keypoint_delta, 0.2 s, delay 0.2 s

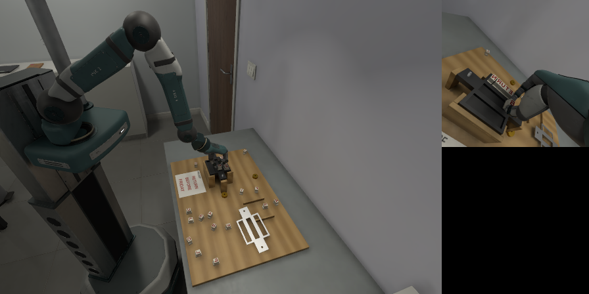R -2 649 713, 9 100 -3, 96 -8 27, 5, tips 15 31 124, 16 60 125, 6 43 72. Base. Camera 773, 0 61 79, 100 -1 0

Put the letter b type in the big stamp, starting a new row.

R501510497505499501495499498t500503499i501498500m500500500 B500500500
